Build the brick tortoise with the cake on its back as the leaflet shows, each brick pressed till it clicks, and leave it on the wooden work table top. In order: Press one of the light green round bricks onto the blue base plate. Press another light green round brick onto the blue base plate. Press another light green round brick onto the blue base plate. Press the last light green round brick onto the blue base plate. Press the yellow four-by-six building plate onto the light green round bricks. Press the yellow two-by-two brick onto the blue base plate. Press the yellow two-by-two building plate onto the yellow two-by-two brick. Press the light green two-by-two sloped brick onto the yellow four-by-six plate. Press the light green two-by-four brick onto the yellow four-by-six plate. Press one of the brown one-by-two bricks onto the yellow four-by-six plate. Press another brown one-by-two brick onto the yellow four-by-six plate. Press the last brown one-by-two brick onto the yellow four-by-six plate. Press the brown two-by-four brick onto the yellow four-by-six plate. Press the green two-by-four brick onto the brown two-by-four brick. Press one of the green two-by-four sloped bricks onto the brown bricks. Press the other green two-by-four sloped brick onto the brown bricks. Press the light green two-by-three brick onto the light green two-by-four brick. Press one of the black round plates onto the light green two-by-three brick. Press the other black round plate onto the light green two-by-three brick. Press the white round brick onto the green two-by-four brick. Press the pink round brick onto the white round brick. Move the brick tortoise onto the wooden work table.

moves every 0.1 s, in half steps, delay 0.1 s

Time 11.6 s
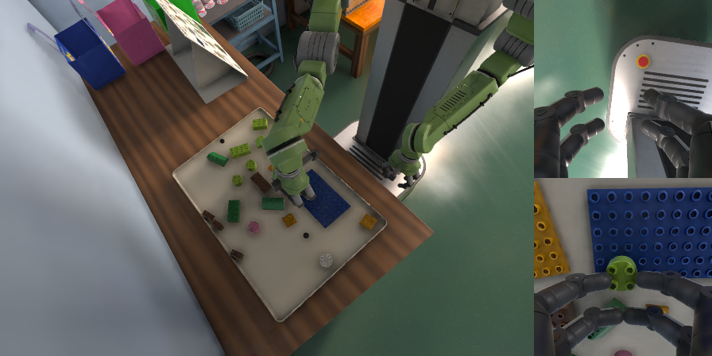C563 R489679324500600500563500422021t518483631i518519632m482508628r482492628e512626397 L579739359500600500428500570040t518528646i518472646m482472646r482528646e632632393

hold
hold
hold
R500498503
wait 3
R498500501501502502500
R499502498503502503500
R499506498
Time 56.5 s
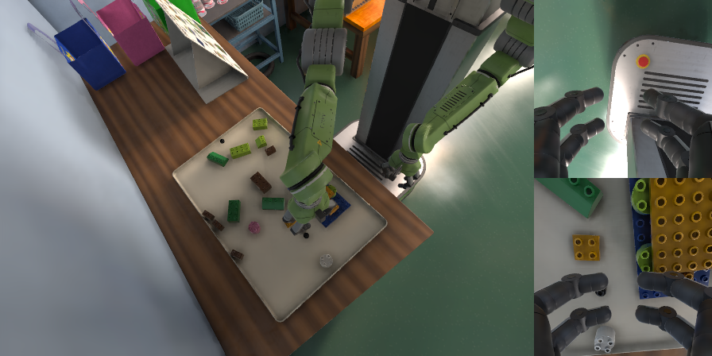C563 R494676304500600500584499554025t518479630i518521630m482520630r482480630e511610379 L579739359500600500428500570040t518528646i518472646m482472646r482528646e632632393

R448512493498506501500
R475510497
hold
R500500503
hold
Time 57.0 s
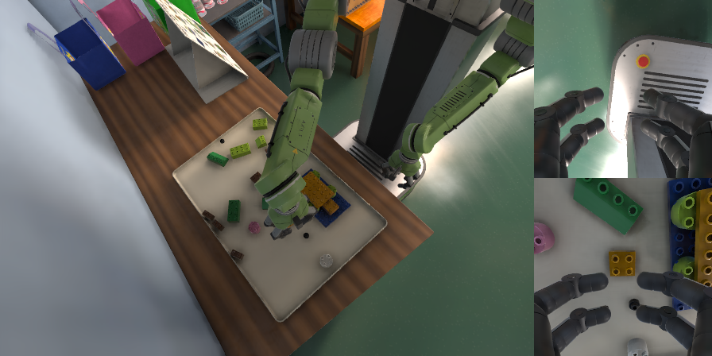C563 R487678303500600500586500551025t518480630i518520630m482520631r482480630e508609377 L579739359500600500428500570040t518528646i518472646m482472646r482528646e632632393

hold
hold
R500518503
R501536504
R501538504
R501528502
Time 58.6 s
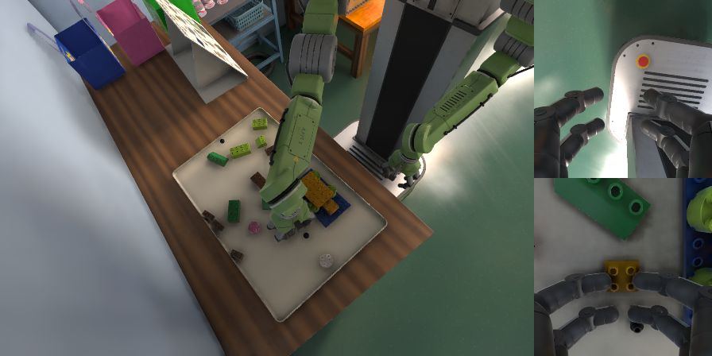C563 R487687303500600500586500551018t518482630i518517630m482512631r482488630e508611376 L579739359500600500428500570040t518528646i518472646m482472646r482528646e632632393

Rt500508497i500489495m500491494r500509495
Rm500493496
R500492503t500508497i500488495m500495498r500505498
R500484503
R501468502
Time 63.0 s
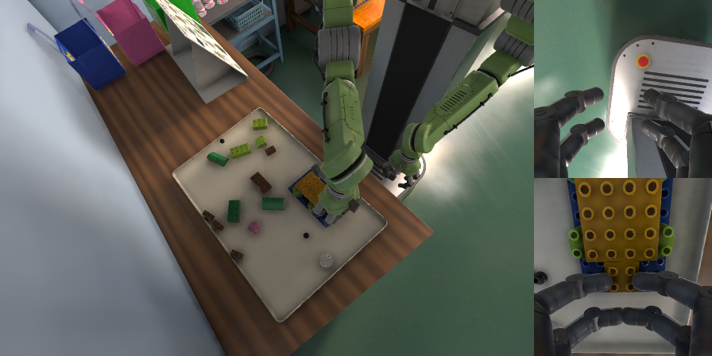C563 R517680310498600499578502563017t518483630i518516630m482506628r482493628e522618388 L579739359500600500428500570040t518528646i518472646m482472646r482528646e632632393

R498486501t500498500i500502500m500502500r500498500
R500476503t500497500i500503500m500503500r500497500
R497470505500498500500t500500499i500501500
R480478516500490500500t500495500i500506501m500512502r500489502
R458492531500480500500t500497500m500512502r500489502
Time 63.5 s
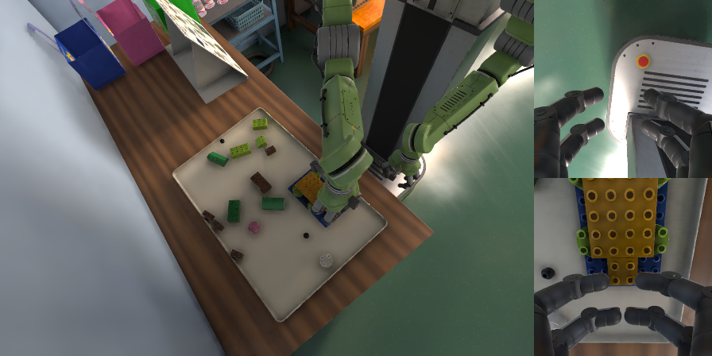C563 R515675312499600499576502565022t518481630i518519630m482510628r482489628e522617389 L579739359500600500429500570040t518528646i518472646m482472646r482528646e632632393

R429500555500468500500i500503501m500511502r500490502
R406500575503456500500
R401500590503450500500t500500501i500499500e473502568 Le500502500
R406498596503448500500
R413498603503446500500
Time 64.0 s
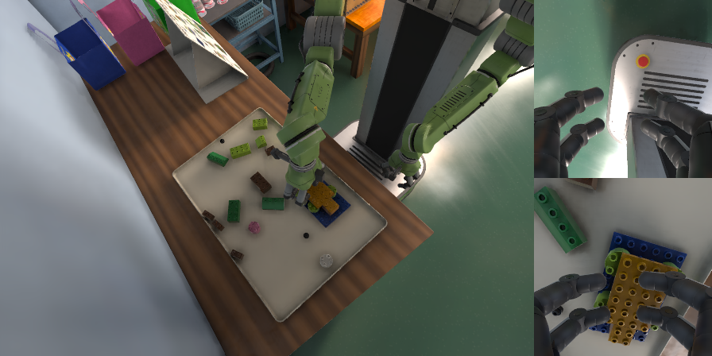C563 R493675331499600498546502589028t518478631i518522630m482521630r482479630e515619405 L578739359500600500429500570040t518528646i518472646m482472646r482528646e632632393

R422500607503444500500
R429502613503442500500
R435500617503442500500
R444500622503440500500e515508573
R454500622503442500500e522514569
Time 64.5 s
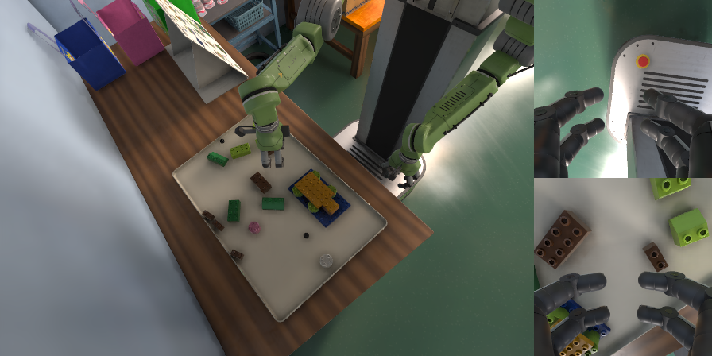C563 R473675363500600499490501599028t518478631i518522630m482521630r482479630e515620425 L578739359500600500428500570040t518528646i518472646m482472646r482528646e632632393

R469500599503452500500e521512552
R481500569503466500500e518506535
R492502537503482500500e510502515
Re504500505
hold
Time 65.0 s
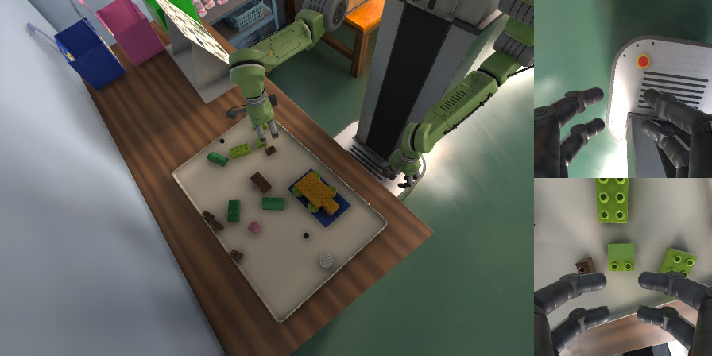C563 R470675376500600499469501595028t518478631i518522630m482521630r482479630e519622434 L579739359500600500428500570040t518528646i518472646m482472646r482528646e632633393

hold
hold
R502518499501498502500
R502536499
R502540499
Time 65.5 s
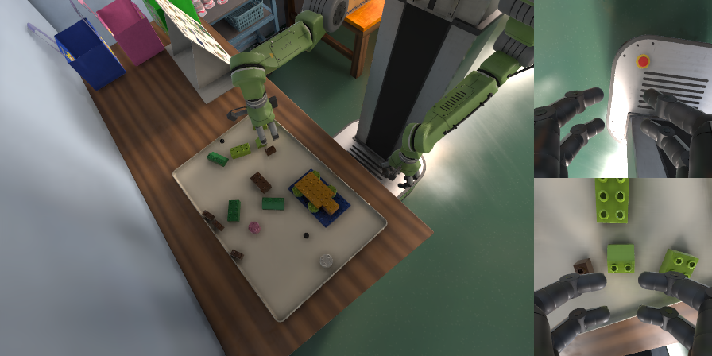C563 R470679376500600500468500595028t518478631i518522630m482521630r482479630e519623434 L579739359500600500429500570040t518528646i518472646m482472646r482528646e632633393

R499532498
R500522500
R501512502t500504500i500497500m500498501r500502501
R500504500t500506500i500495500m500496501r500504501
hold
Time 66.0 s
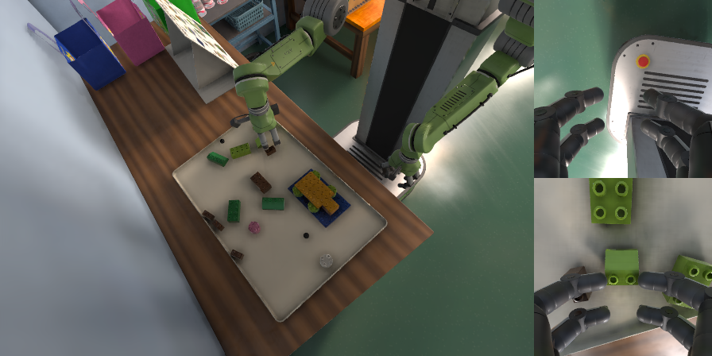C563 R470683375500600500468500595025t518480631i518521631m482520631r482480631e519625434 L579739359500600500428500570040t518528646i518472646m482472646r482528646e632633393

Rt500500499i500499500m500495500r500505500
Ri500500499m500495500r500505500
Rm500495500r500505500
Rm500495500r500505500
Rt500503500i500496499m500498499r500502499
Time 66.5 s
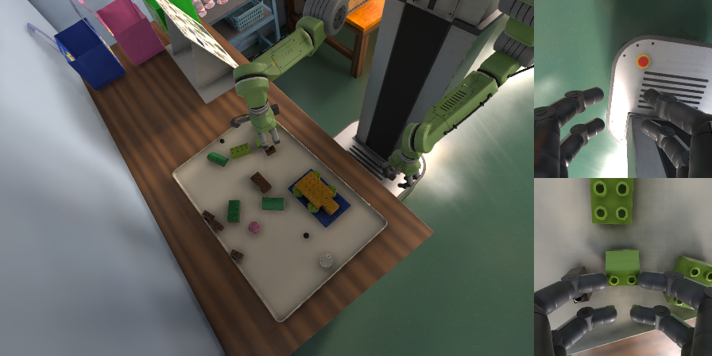C563 R470684375500600500468500595026t518479630i518521631m482513631r482487631e519625434 L579739359500600500428500570040t518528646i518472646m482472646r482528646e632633393

Rt500506498i500492497m500495496r500505496
Rt500509497i500487495m500491494r500509494
Rt500509496i500487494
R501494502i500486494
R501486502m500497499r500503499
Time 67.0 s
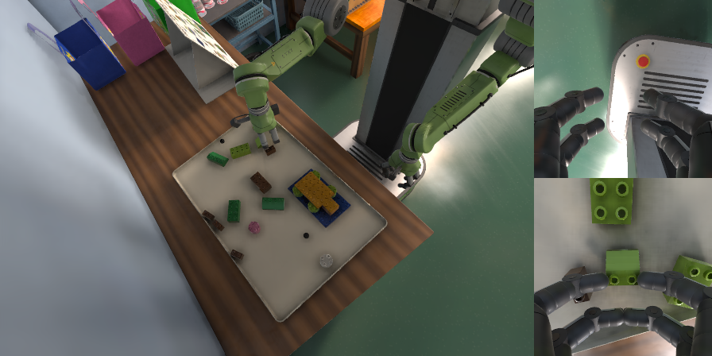C563 R470683376500600500468500595025t518480631i518521631m482506627r482494627e520625434 L579739359500600500428500570040t518528646i518472646m482472646r482528646e632633393

R500470500
R500458497500504500500
R508450478500518500500
R517450451500534500500
R532466418500558500500
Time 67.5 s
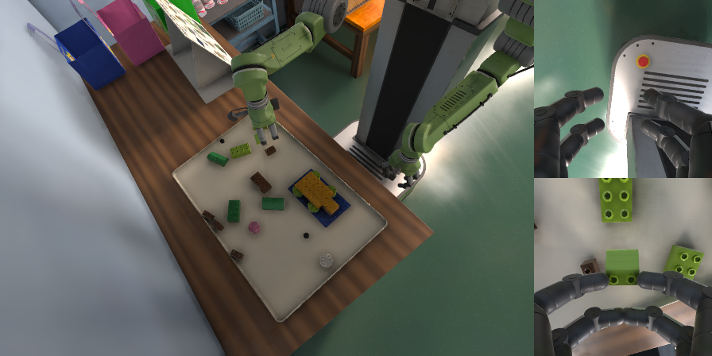C563 R472673371499600500481500598025t518480632i518521631m482506627r482494627e518622431 L579739359500600500428500570040t518528646i518472646m482472646r482528646e632633393

R549488394500578500500
R564498385500584500500
R573500387499584498500
R581500394499582498500
R584500404497578500500
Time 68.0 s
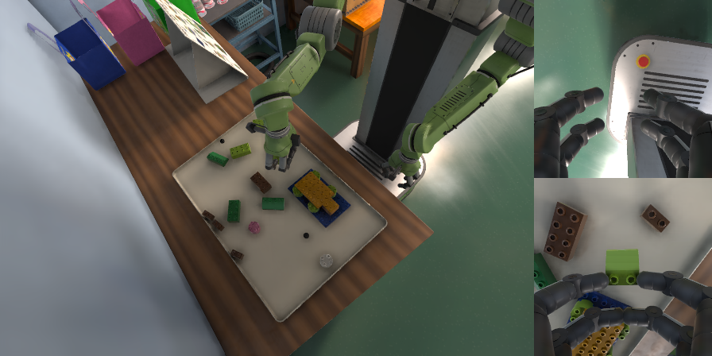C563 R488671342500600501551499586025t518480632i518521631m482506627r482494627e515624412 L579739359500600500429500570040t518528646i518472646m482472646r482528646e632633393

R572504427497562500500
R554508452496542498500
R528508477496522498500
hold
R500500503
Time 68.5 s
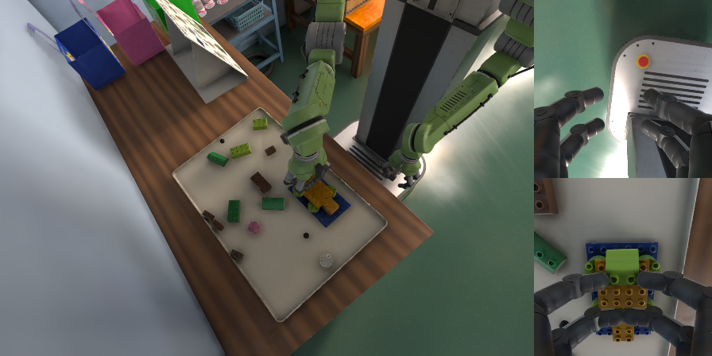C563 R500673331500600500577500564025t518480632i518521631m482506627r482494627e517625404 L579739359500600500429500570040t518528646i518472646m482472646r482528646e632633393

hold
hold
R500502500498502504500
R499504498496502508500
R500506500
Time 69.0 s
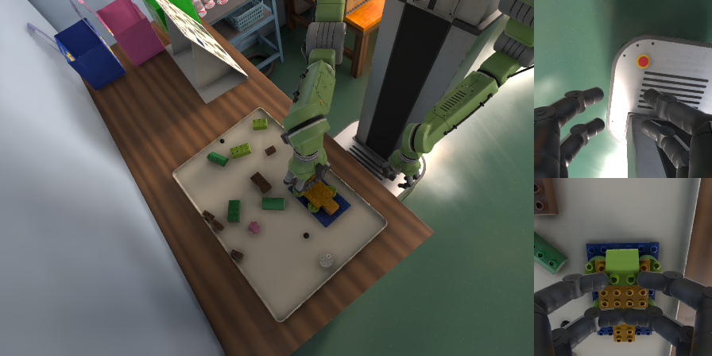C563 R500673330497600499577503563025t518480632i518521631m482506627r482494627e518626405 L579739359500600500428500570040t518528646i518472646m482472646r482528646e632633393

R498508501t500510494i500487495
R501506502500502500500
R501502502
R500502503
R498502504
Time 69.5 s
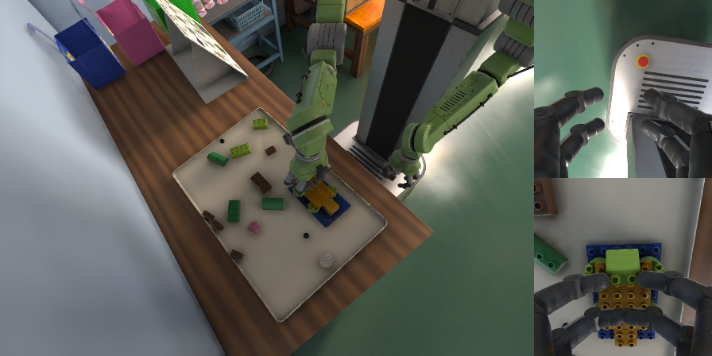C563 R500675330496600498578504563025t518481631i518521632m482506627r482494627e518627405 L579739359500600500428500570040t518528646i518472646m482472646r482528646e632633393

R498502501
R500504500
R498508501
R500512503
R500516503
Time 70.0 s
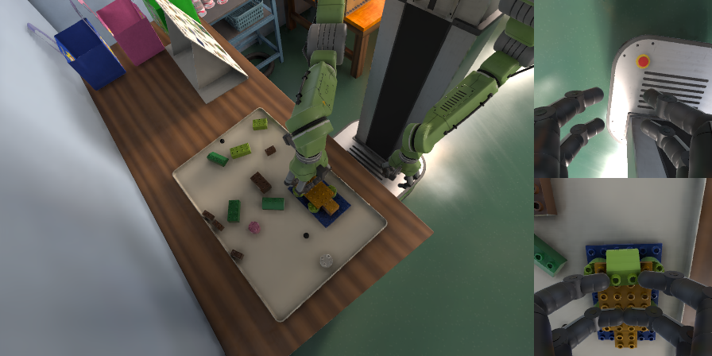C563 R500675330496600498578504563025t518481630i518522632m482506627r482494627e518627405 L579739359500600500428500570040t518528646i518472646m482472646r482528646e632633393

R501520504
hold
hold
hold
R500506503t500505498i500493498m500498499r500502499
R500496503t500500501i500499500m500499500r500501500
